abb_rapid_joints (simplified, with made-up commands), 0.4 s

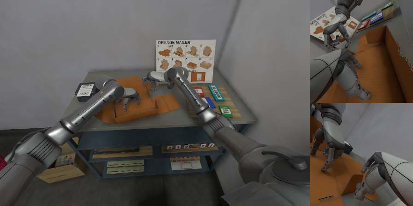R joints 37 28 -9 85 66 -58 -31, 785 -204 909, 32 34 -88, 60 65 47, 20, tips 15 24 123, 17 74 124, 7 47 81, -11 43 71. L joints 58 16 -49 79 59 -64 -9, 696 -83 858, 2 -1 -100, -38 93 -2, 51, tips 10 0 133, 15 -89 135, 7 -47 79, -11 -43 70. Torso joints 705. Base. Head -19 44. Camera 129 -26 1409, 69 -24 -69, -32 -95 0
T_ROB_R: MoveAbsJ [37.3,27.8,-8.8,84.6,66.3,-58.5,-31.1], v10, fine, tool0;
T_ROB_R: g_MoveTo 20.2;
T_ROB_R: Set_thumb [15.3,24.3,123.1];
T_ROB_R: Set_index [17.3,74.3,123.5];
T_ROB_R: Set_middle [6.9,47.1,80.6];
T_ROB_R: Set_ring [-10.8,43.3,71.5];
T_ROB_L: MoveAbsJ [57.6,16.2,-49.2,79.2,59.5,-64.3,-8.9], v10, fine, tool0;
T_ROB_L: g_MoveTo 51.5;
T_ROB_L: Set_thumb [10.4,-0.2,133.4];
T_ROB_L: Set_index [14.6,-88.6,135.3];
T_ROB_L: Set_middle [6.9,-47.2,78.5];
T_ROB_L: Set_ring [-11.2,-43.3,69.7];
Set_torso [705.3];
Set_base [0.0,0.0,0.0];
Set_head [-18.9,43.5];

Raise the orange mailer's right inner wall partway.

T_ROB_R: MoveAbsJ [34.2,36.5,-7.3,91.9,68.5,-68.3,-25.8], v300, fine, tool0;
T_ROB_R: g_MoveTo 17.6;
T_ROB_R: Set_thumb [15.8,27.2,122.6];
T_ROB_R: Set_index [17.3,73.4,123.2];
T_ROB_R: Set_middle [6.9,47.0,80.9];
T_ROB_R: Set_ring [-10.8,43.3,71.8];
T_ROB_L: MoveAbsJ [57.3,15.4,-50.0,77.1,59.9,-63.9,-10.1], v30, fine, tool0;
T_ROB_L: g_MoveTo 55.7;
T_ROB_L: Set_thumb [10.5,-2.2,134.0];
T_ROB_L: Set_index [16.0,-99.6,135.4];
T_ROB_L: Set_middle [6.9,-47.3,79.0];
T_ROB_L: Set_ring [-11.2,-43.3,69.2];
Set_torso [704.0];
Set_base [0.1,0.1,0.0];
Set_head [-18.8,43.5];
